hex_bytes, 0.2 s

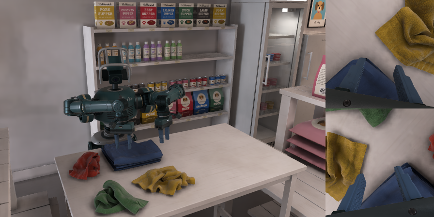R -188 647 1299, 5 99 -12, -98 7 17, 50. L 15 661 1418, 5 99 -10, -51 -6 -86, 50. Base. Camera 1723, 0 33 95, 100 -1 0

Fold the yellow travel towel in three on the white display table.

8237B988F8027DF8A98DE8377F48807F97E46D78DE800800800
